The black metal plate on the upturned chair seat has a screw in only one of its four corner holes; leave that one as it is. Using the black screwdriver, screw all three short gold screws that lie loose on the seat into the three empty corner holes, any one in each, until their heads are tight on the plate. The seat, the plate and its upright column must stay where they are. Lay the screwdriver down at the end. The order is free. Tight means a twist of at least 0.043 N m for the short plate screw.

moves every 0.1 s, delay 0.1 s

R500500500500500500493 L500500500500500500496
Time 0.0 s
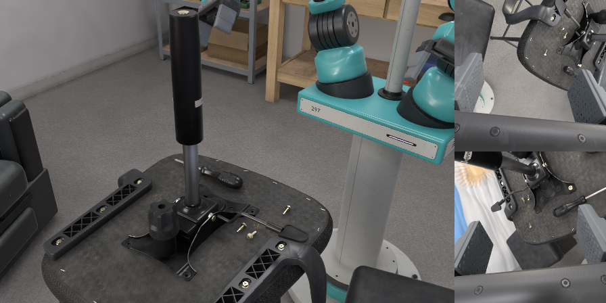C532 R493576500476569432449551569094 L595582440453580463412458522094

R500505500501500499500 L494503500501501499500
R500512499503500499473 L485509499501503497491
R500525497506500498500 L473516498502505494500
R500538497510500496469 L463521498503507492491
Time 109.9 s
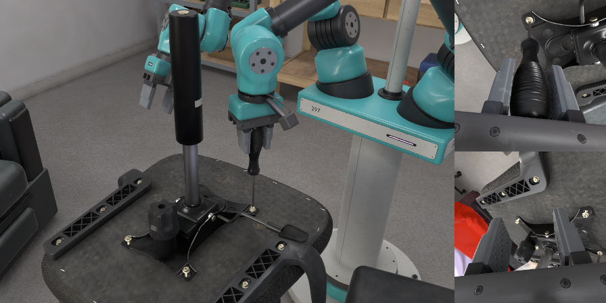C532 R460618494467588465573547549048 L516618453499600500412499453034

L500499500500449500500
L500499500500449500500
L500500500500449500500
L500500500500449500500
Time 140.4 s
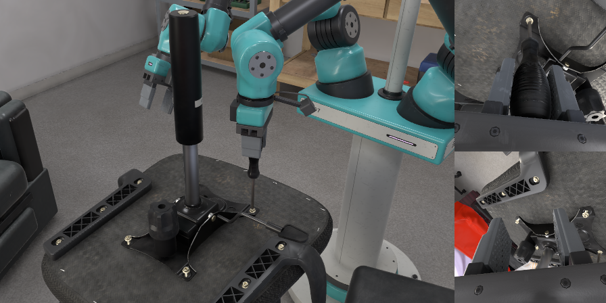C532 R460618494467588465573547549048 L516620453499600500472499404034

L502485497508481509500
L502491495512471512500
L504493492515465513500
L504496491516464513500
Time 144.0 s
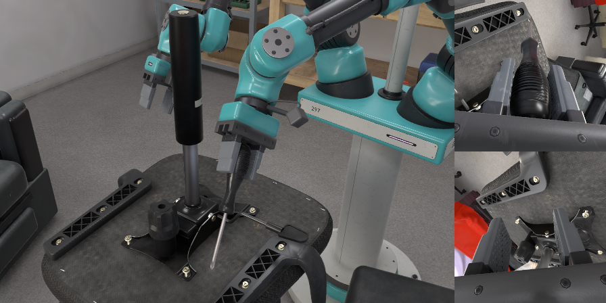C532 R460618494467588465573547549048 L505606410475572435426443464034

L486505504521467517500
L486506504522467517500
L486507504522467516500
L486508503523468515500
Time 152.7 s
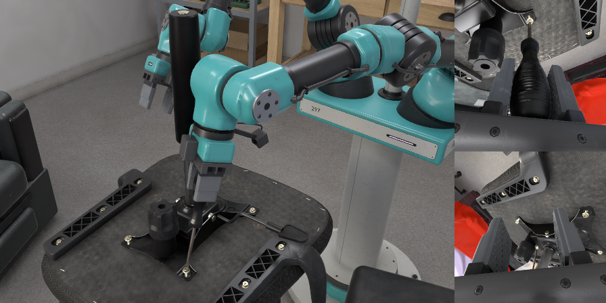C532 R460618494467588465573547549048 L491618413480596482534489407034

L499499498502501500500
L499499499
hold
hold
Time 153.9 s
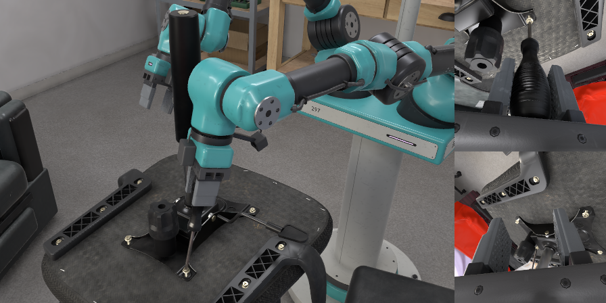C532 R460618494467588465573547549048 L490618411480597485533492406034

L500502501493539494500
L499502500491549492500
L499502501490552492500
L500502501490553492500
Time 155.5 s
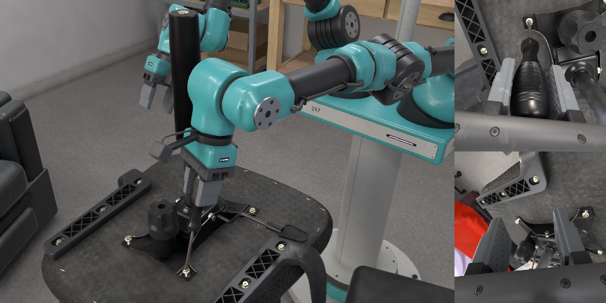C532 R460618494467588465573547549048 L490619411481597486455504589034

L500502499490553492500
L500502499490552492500
L500502499491548493500
L500502500494529496500
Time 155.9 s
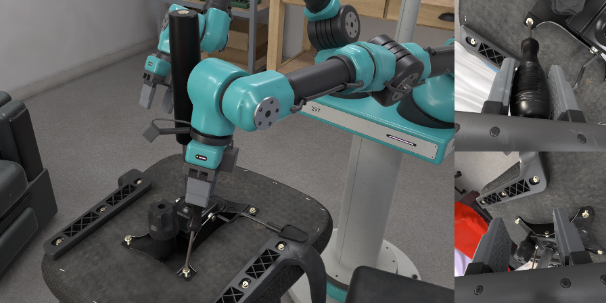C532 R460618494467588465573547549048 L491619411481597485532520593034

L500502500498510499500
hold
hold
L500499500
L501496501501496501500
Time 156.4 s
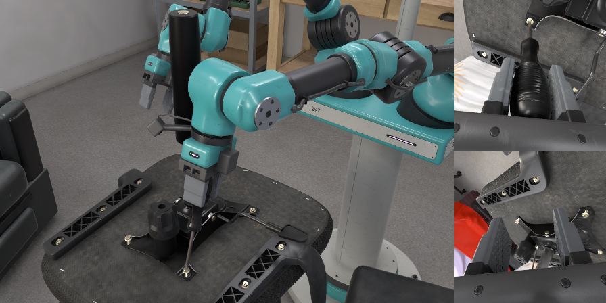C532 R460618494467588465573547549048 L491619411481597485547522585034

L501496501504478503500
L500497501508458506500
L499499501510449508500
L500498500510449508500
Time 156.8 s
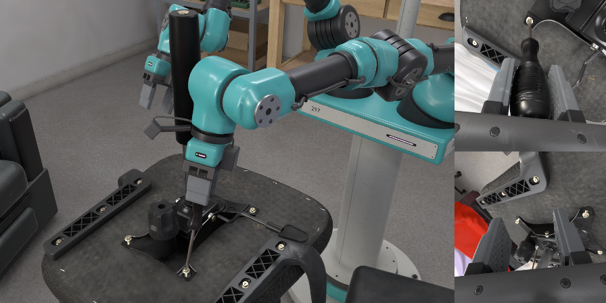C532 R460618494467588465573547549048 L491618412481597485516518597034

L500499500510449507500
L500500500510447507500
L499499500510448508500
L499499500510449508500
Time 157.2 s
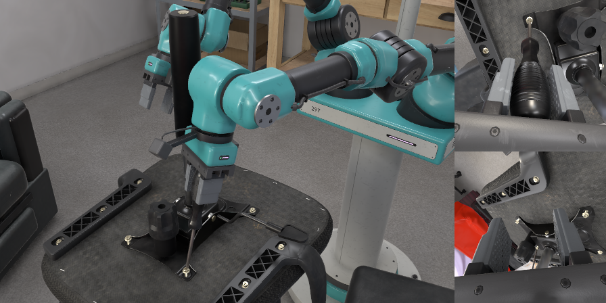C532 R460618494467588465573547549048 L491618412481597486442501581034

L500500500510448508500
L500500500510447507500
L500499499510448507500
L499500500510448508500
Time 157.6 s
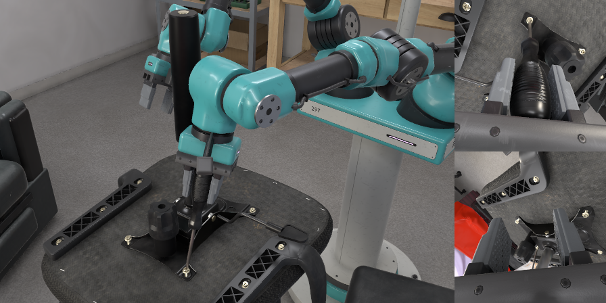C532 R460618494467588465573547549048 L491617412480597485403483516034

L500499500510447508500
L500500500510449508500
L500500499510449508500
L500499499510447508500
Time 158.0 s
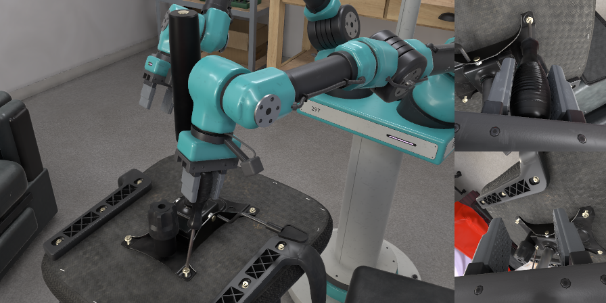C532 R460618494467588465573547549048 L490618412480597485423475441034

L500500500510447507500
L500500500510448507500
L500500500510449508500
L500500499509454507500
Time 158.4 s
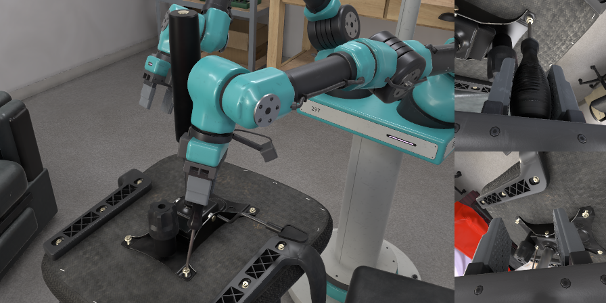C532 R460618494467588465573547549048 L490618411481597485491483402034

L500503499505473504500
L499506499
L500503500
L500502500501500500500
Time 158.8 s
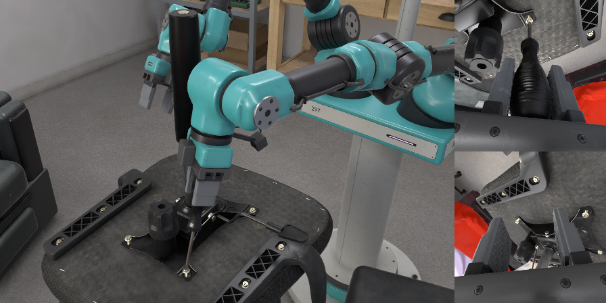C532 R460618494467588465573547549048 L490618411480597484534491406034

hold
hold
L500502501496521497500
L500502501492542494500
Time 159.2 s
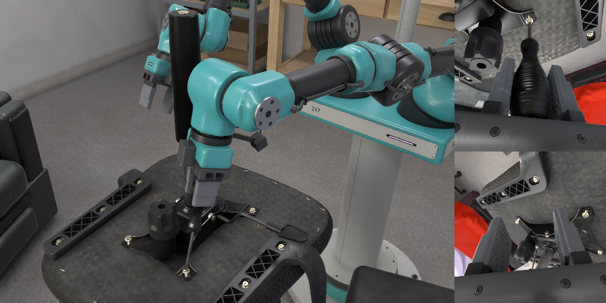C532 R460618494467588465573547549048 L490618411480597485534492406034

L499502501491551492500
L499502500490552492500
L500502501490552492500
L500502500490553492500
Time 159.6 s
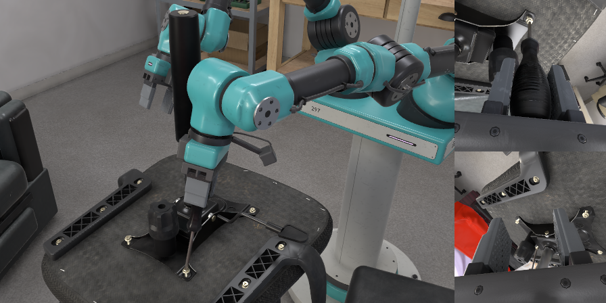C532 R460618494467588465573547549048 L490618411480597485466479408034

L500502501490553492500
L500502501490552492500
L500502500490553492500
L500502500490553492500
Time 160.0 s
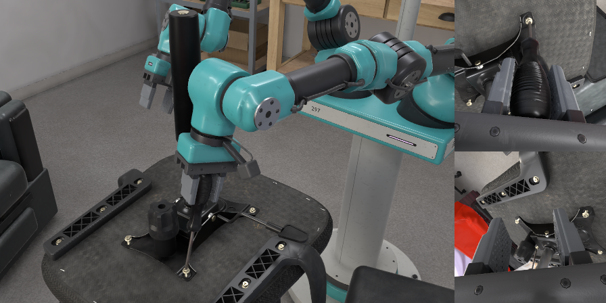C532 R460618494467588465573547549048 L490619411480597485410476463034

L500502500490552492500
L500502500490553492500
L501502500490553492500
L501502500490553492500
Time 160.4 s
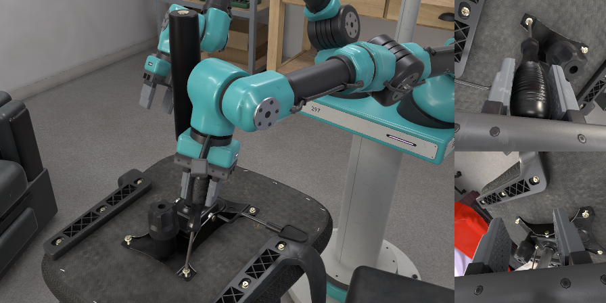C532 R460618494467588465573547549048 L490619411480597486409488540034

L501502500490553492500
L500502500490552492500
L500502500490552492500
L500502500490552492500
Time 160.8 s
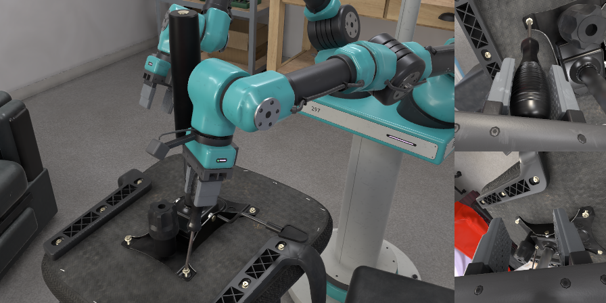C532 R460618494467588465573547549048 L491619411481597486465507594034

L501502499490553492500
L501502499491548493500
L501499500495528496500
L501496501499505499500
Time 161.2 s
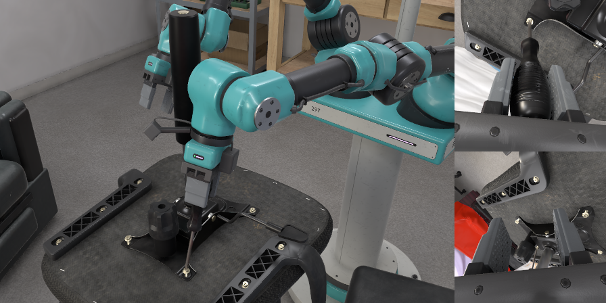C532 R460618494467588465573547549048 L491619411481597485539521590034

L501496501504478503500
L500497501508457506500
L500499501510449508500
L499499501510449508500
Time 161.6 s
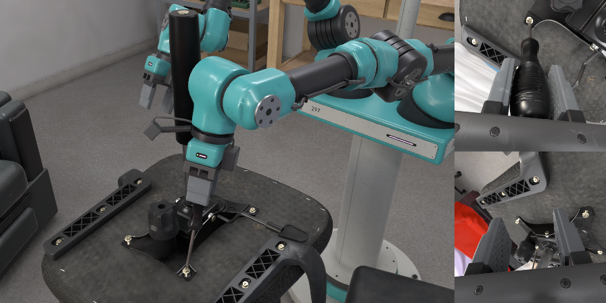C532 R460618494467588465573547549048 L491618412481597485515517597034

L500499500510448508500
L499500500510448508500
L500498499510448508500
L499500500510448507500
